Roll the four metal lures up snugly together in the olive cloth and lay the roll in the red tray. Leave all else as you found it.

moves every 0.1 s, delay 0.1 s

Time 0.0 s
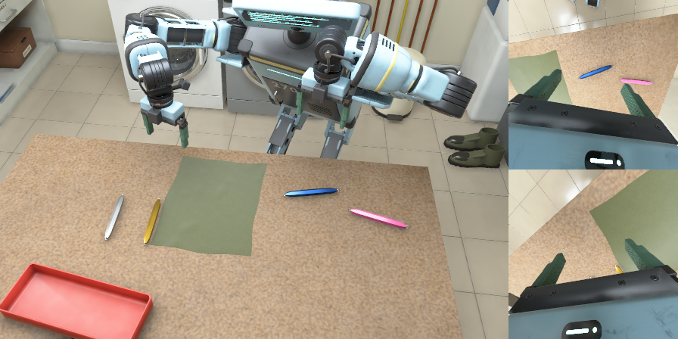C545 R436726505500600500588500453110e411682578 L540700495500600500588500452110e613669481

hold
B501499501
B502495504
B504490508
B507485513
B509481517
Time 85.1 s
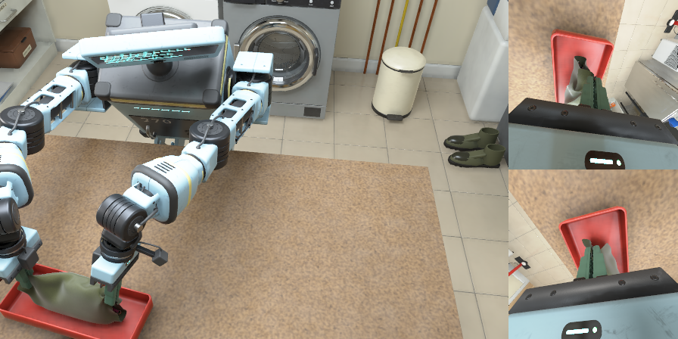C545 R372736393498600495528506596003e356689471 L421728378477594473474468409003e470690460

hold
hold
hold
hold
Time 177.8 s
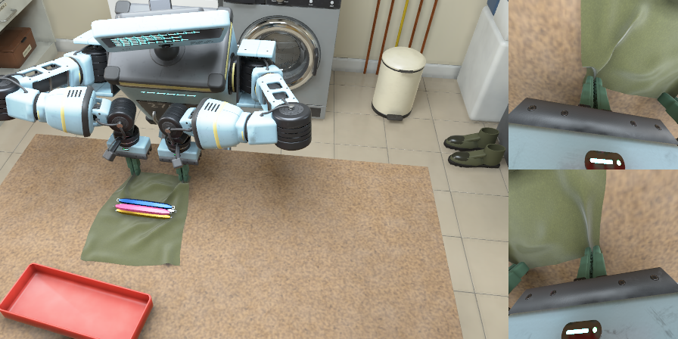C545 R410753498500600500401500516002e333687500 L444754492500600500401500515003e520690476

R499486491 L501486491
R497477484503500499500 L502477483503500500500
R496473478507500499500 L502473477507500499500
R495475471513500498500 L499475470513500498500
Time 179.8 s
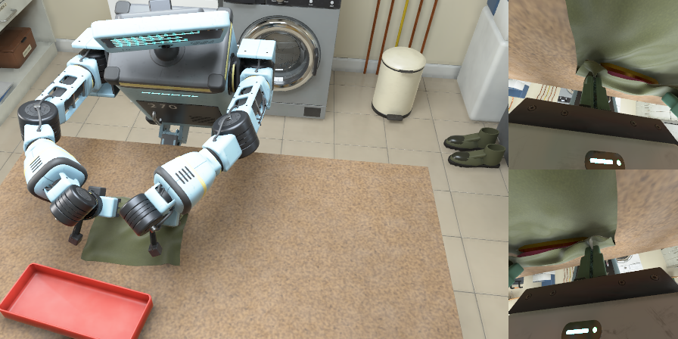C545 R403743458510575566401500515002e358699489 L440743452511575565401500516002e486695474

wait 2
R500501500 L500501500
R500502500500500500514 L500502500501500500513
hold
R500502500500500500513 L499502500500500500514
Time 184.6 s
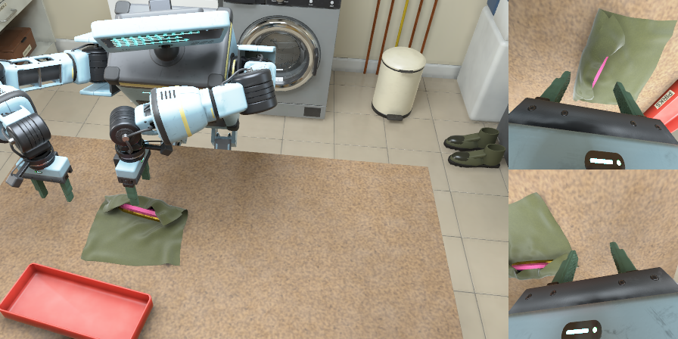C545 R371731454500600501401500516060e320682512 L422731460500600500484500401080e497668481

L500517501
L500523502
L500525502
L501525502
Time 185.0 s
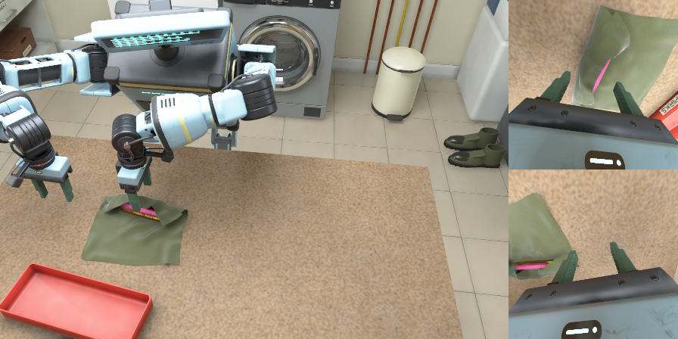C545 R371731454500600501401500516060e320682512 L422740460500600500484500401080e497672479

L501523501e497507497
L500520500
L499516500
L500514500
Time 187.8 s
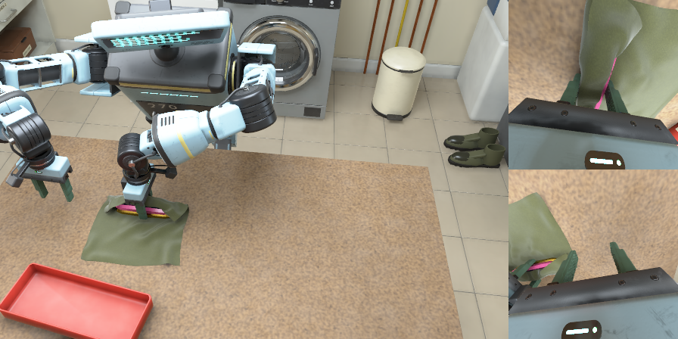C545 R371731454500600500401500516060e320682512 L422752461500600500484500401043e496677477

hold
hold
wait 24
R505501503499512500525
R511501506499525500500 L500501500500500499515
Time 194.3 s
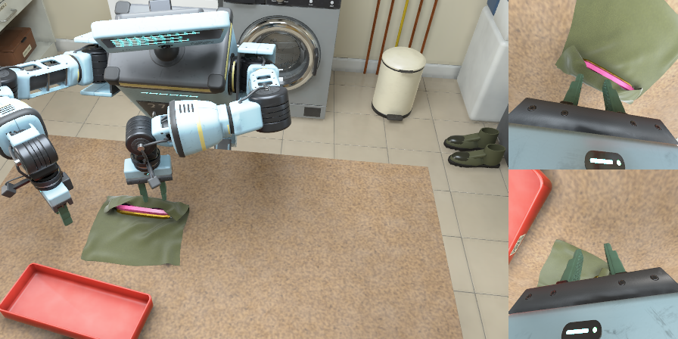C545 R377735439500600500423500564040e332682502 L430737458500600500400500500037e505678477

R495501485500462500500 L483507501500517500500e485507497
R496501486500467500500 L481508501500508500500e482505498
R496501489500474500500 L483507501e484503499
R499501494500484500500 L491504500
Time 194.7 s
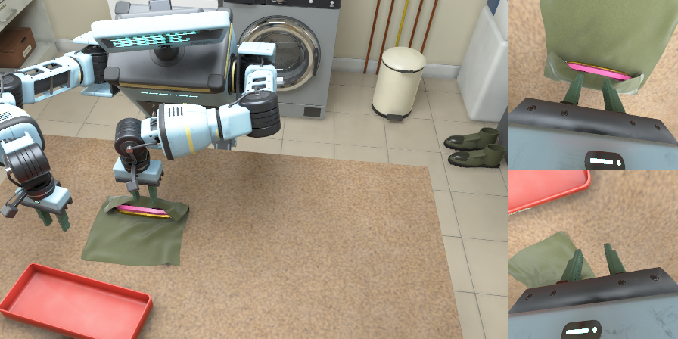C545 R375736433500600501402500521040e335685499 L422739458500600500401500516037e498680476

R500499498 L497502500
hold
hold
hold
hold
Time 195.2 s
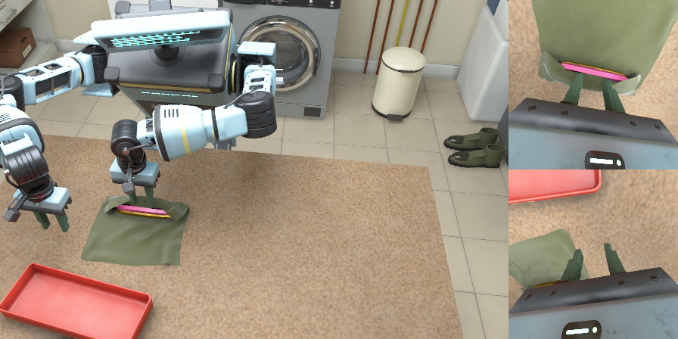C545 R375736433500600500401500516040e336685499 L422740458500600500401500516037e498680476

L500501502
L500503505
L500506505
L500508503
L500508501
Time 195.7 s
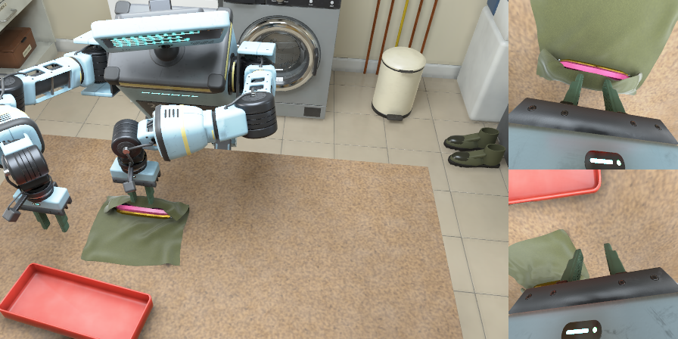C545 R375736433500600500401500516040e336685499 L422742460500600500401500515037e498681475

L500506500
L500504500500500500497
L500503500
L500503500
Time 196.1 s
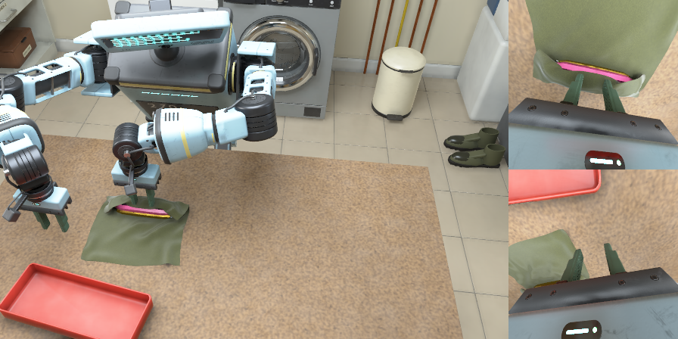C545 R375736433500600500401500516040e336685499 L422744460500600500401500516034e498682475

L500503500
L500503500500500500495
L500503500
L500503500
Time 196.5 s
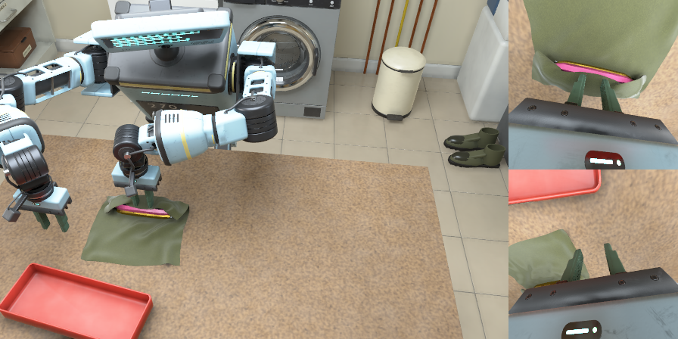C545 R375736433500600500401500516040e336685499 L422745460500600500401500516029e498683475

hold
L500503500500500500493
L500504500
L500503500500500500492
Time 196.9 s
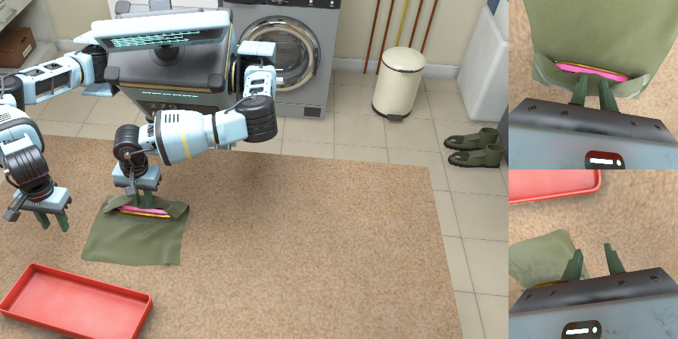C545 R375736433500600500401500516040e336685499 L422745460500600500401500515022e498683475

hold
L500502500500500500494
L500503500
L500503500500500500495
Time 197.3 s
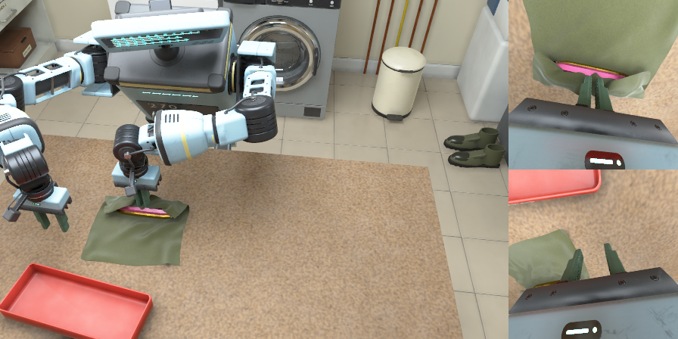C545 R375736433500600500401500516040e336685499 L421745460500600500401500515008e498683475

L500502500
hold
L500503500
L500504500
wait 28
L500500500500500500514
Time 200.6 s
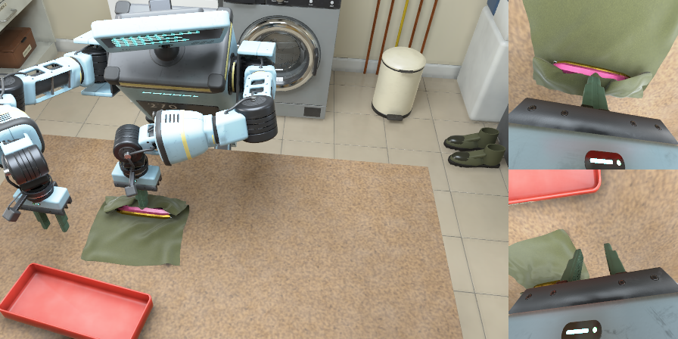C545 R375736433500600500401500516040e336685499 L421745460500600500401500515000e498683475

L500495500
L501487499
R501500501500502500500 L502480497501498499526
R505501505504511503500 L509482492504487495500
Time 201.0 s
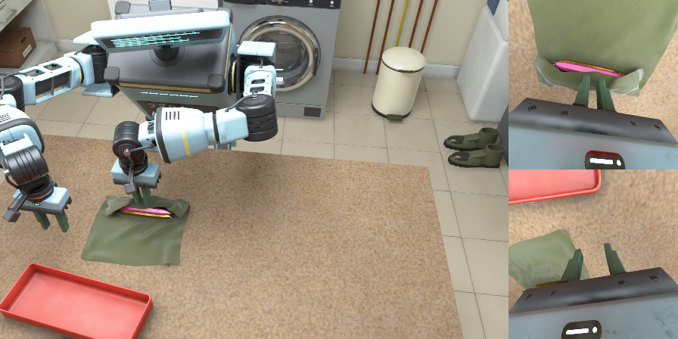C545 R375736433500600500401500517040e336685499 L422740459500600500401500514028e498681475

R509502509508522506500 L515489488507476490500e492493503
R513503512511531509500 L520496486509468487500e488496502
R515502515513535510500 L520500486510465487500e488502500
R516502516514537510500 L520503487510464486500e488507499
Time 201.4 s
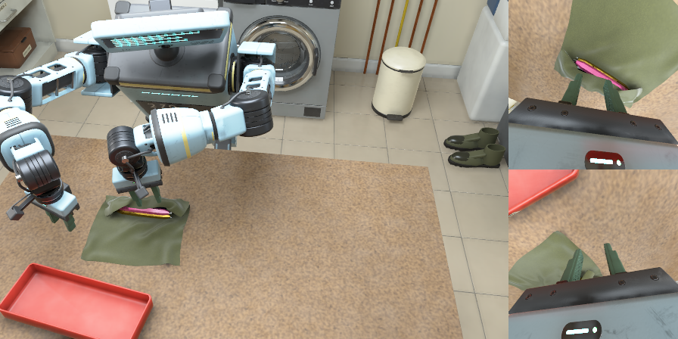C545 R380737438492598517418484554040e345684495 L429737454513598516406517472040e494680476

R517502516514537510500 L520503487510464486500e488509498
R518503516514537510500 L519502487510464486500
R519502516514537510500 L518501487509464486500
R519503516514537510500e518510493 L517503487510465486500
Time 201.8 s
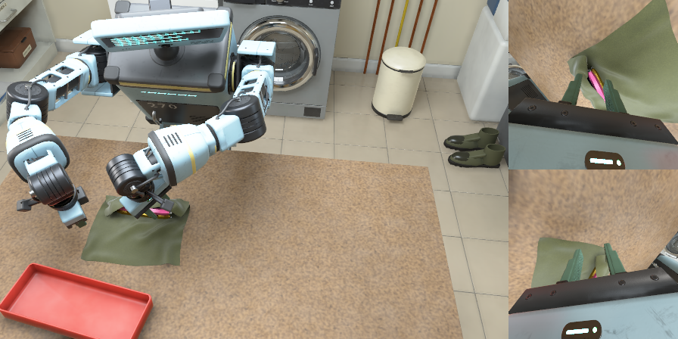C545 R388738445495591542462460583040e355688491 L438738448518590539439541432040e489685475

R518502514514536510500e514508497 L516502487510466487500
R516501512512531508500 L514502489508471488500e489513499
R513500510509525506500 L511502492507476490500e488505501
R509500506506516504500 L506501495504485494500e490499502
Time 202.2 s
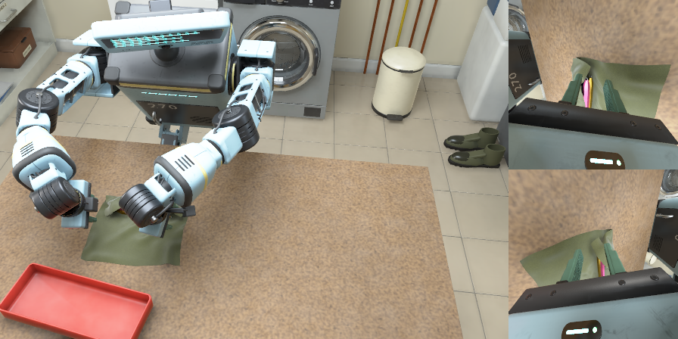C545 R395738450507582557507443582040e359690490 L444739443511582557482558421040e484691475

R503501503503507502500 L503500497501494498500e496499500
hold
hold
hold
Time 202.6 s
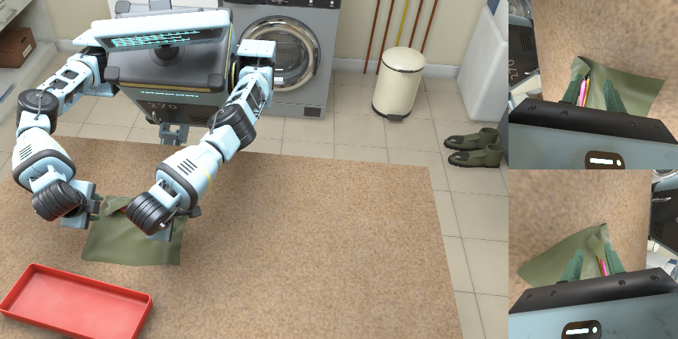C545 R396738451509581558513441580040e359691490 L445739443509581558487559420040e483691475

L500500500500500500500
hold
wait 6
R502504504494500501467 L501505506500500500485
R503508509488500502500 L503509512
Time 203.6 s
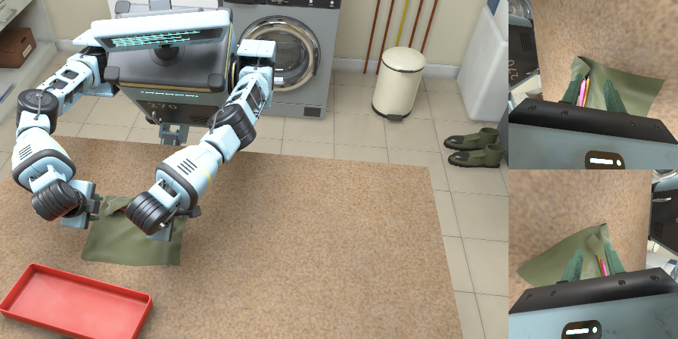C545 R396739452509583556513444582034e356690490 L445740444509581558487559420039e485690475

R502509513486500502500 L504511516
R503510514485500502500 L504512517e520490500
R503511513485500502500 L503514514e515494500
R502511511487500502500 L502513511
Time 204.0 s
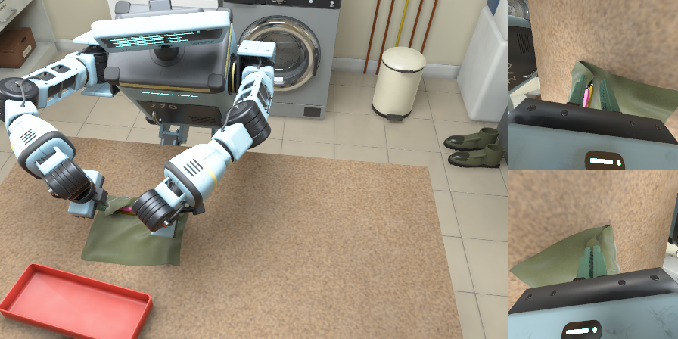C545 R397744457505593536515464592004e344684496 L446745450509581558487559420025e493687474

R502510508492500501500 L502513510
R501511505 L501512509500500500493
R500511503 L501508507
R500511501500500500500 L501503506500500500490
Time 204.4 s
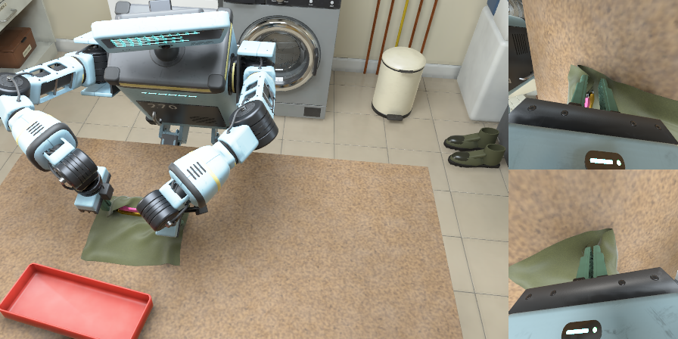C545 R398748460505596529515470594004e340684497 L447750454509581558487559420018e497687474

R500510501e501501499 L501500505
R500508501 L501500505500500500496
R500506500 L501500504
R500506500 L501499504500500500495
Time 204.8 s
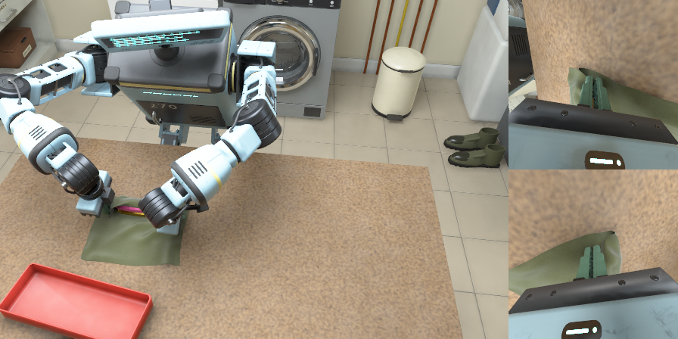C545 R398752460504596529515471594004e340685497 L447750456510581558487559420005e499686474

R500504500 L500498503
R500503500 L500499502
hold
hold
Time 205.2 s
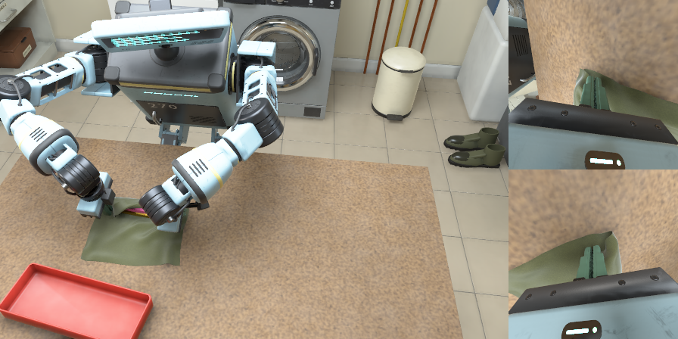C545 R398752460505596529515471594003e340685497 L448750457509581558487559420002e500686474

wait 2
R497497499 L500493499
R493490497 L501487498
R491480494498500500500 L501484497
R491474492496498500536 L501485495
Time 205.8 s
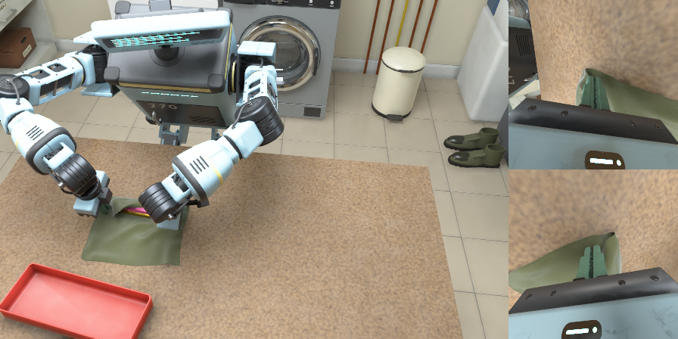C545 R396748459505596528515472595004e339684498 L448745456509581558487559420002e500684475

R493476486495488500500e503488503 L500491490
R494483479494478498500e510493497 L500498486
R497493474494469497500e513502493 L500504485
R499501473494464496500e514507491 L499507486
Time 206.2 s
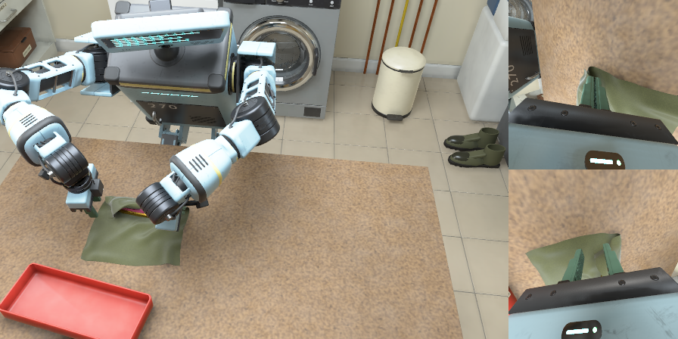C545 R393741451500598521486480597040e342681497 L448744451509581558487559420002e496686474

R500505473495462496500e515508491 L499510490
R500505472494461496500 L500511493
R501504472494461496500 L500511494
R501505473494461496500 L500510495
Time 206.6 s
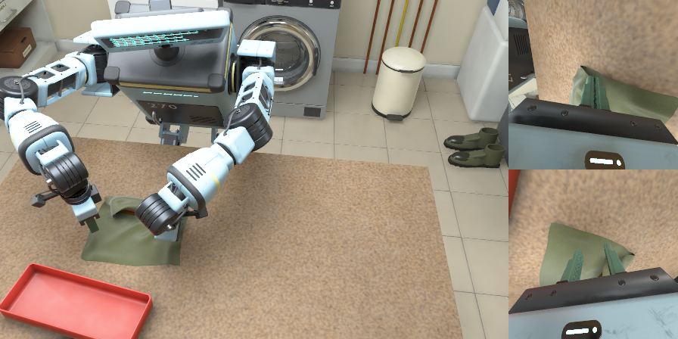C545 R393743439497599512434489574040e348685494 L448748448510581558487559420002e492690474

R502504473494461496500e511507495 L500506496
R502504473494462496500e512505495
R502503476494467497500
R501503481495473497500
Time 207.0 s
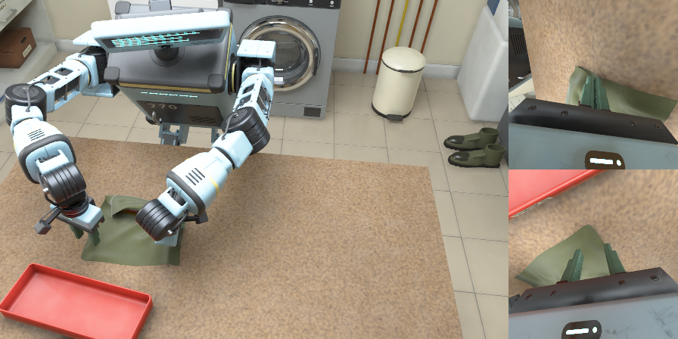C545 R394744428499600502405498530040e353689491 L448749447509581558487559420002e492691473

R500502489497484498500
hold
hold
hold
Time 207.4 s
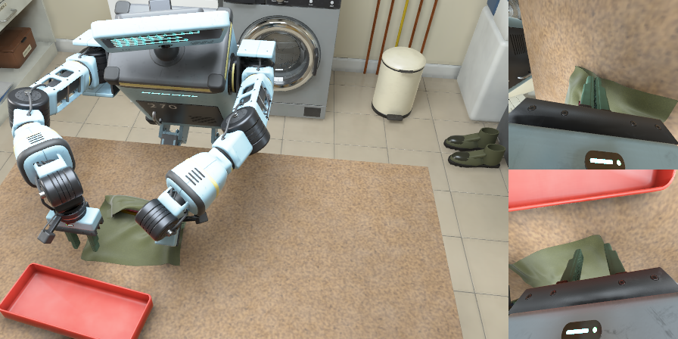C545 R394745425500600499401500516040e353690491 L448749447510581558487559420002e492692473

hold
hold
hold
hold
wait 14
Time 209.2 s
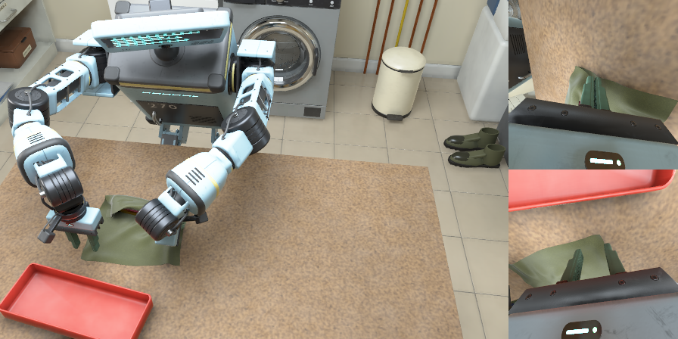C545 R394745425500600499401500516040e353690491 L448749447510581558487559420002e492692473

hold
hold
hold
hold
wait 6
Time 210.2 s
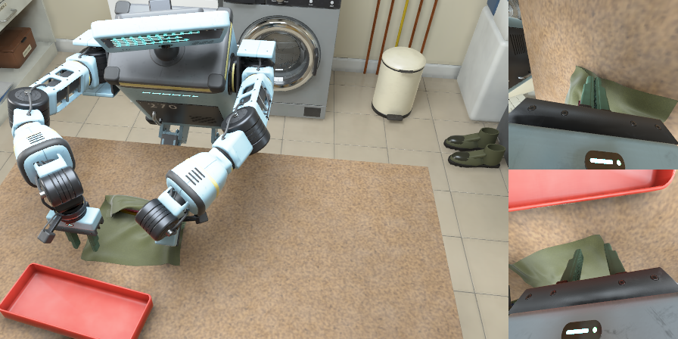C545 R394745425500600499401500516040e353690491 L448749447510581558487559420002e492692473

L501502499
L501504498500500500511
hold
hold
L500500500
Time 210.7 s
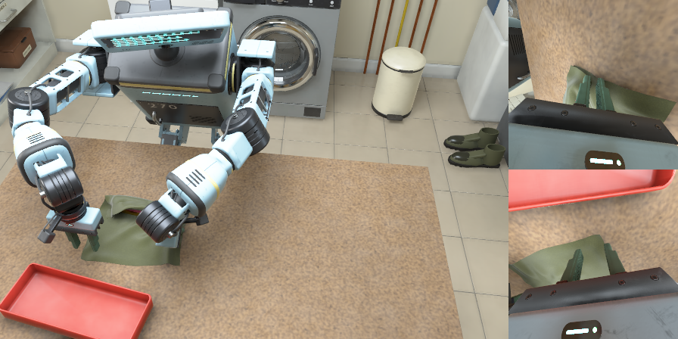C545 R394745425500600499401500516040e353690491 L448750446510581558487559420013e491692473

L500500499
L500496494
L500493488500501500527
L499492484499506502500
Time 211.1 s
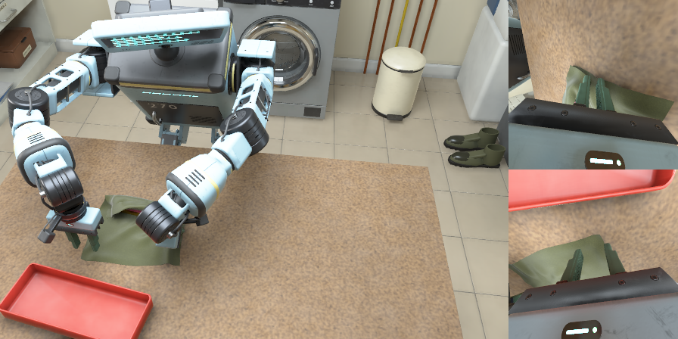C545 R394745425500600499401500516040e353690491 L448749444510581558487559420013e488694473

L499493483497513505500
L499495484494522509500
L498498485492529511500
L497499486490532512500e502485501
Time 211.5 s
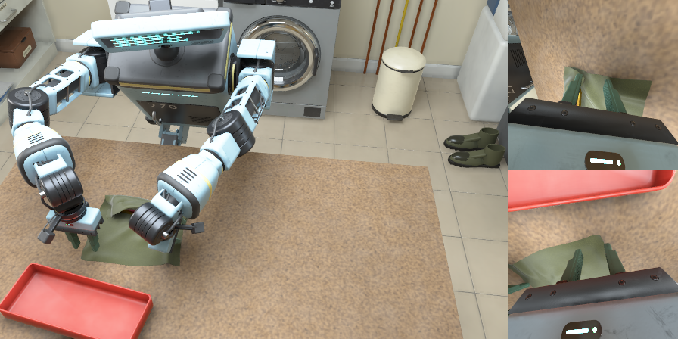C545 R394745425500600499401500516040e353690491 L447747437515585550462552423040e482694474

L497500486490533513500e509482501
L498499485491533513500e512484501
L497499486491533512500e515487500
L495498486490532513500e518485500
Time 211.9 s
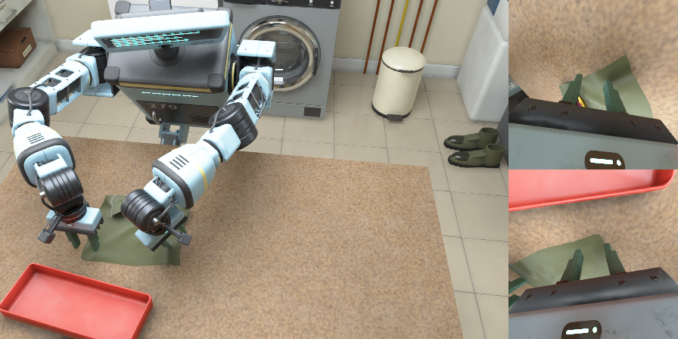C545 R394745425500600500401500516040e353690491 L446746431518594529421532447040e486688475

L495498486491532513500
L495499486491533513500
L494498486491532512500
L494498488492528511500
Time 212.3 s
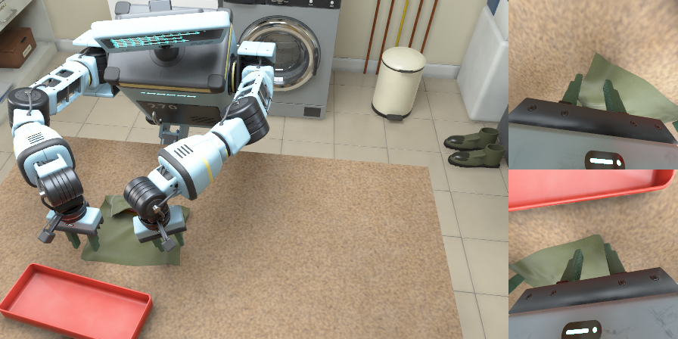C545 R394745425500600499401500516040e353690491 L444746425509599509401510489040e495684475

L495498491494522509500e514497500
L498499495496513505500
hold
R500501500
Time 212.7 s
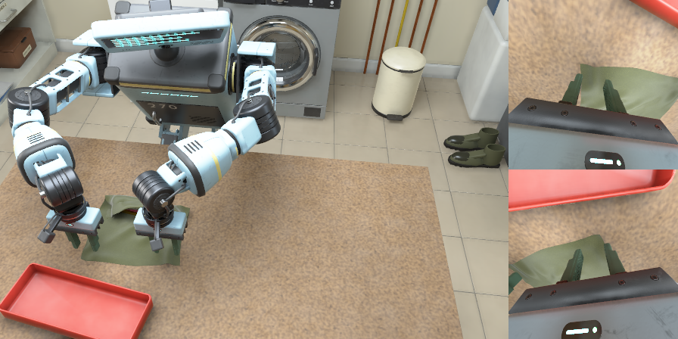C545 R394744425500600499401500516040e353690491 L442745422501600500401501516040e499683475

hold
R501502499 L499502499
R504511496 L496511495
R507520493 L494521492
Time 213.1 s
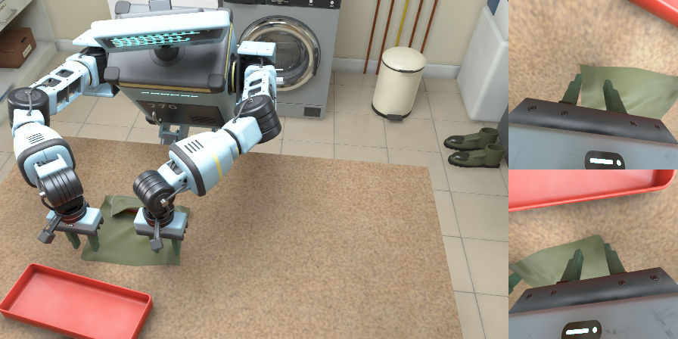C545 R394745424500600499401500516040e354691490 L442746421500600500401500516040e498685474

R506523494 L496523493
R502518497 L499518497
R500511500 L500512500
R500507501 L500508501
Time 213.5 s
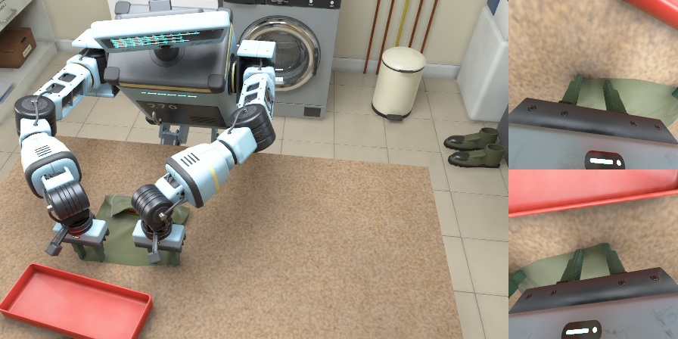C545 R396753422500600499401500516040e356696489 L441754419500600500401500516039e496690473

R500508500 L500508501501500500500
hold
hold
R500507500501499500492 L499507501501500500492
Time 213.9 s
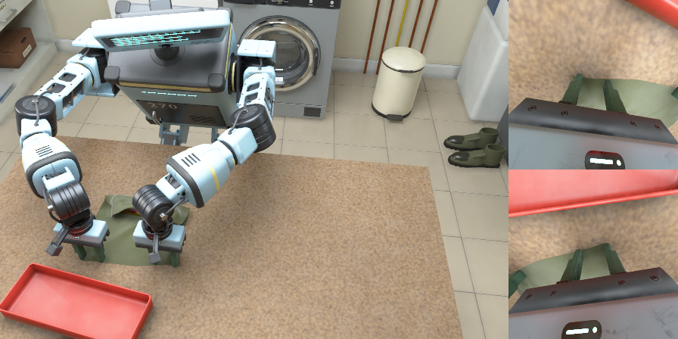C545 R396753422500600499401500516040e357696489 L441754419500600499401500516039e496690473

R502507500 L498507501
R504507500501500500490 L496507501501500500490
R505506500 L495507501501500500490
R505507499501500500490 L494507501501500500490
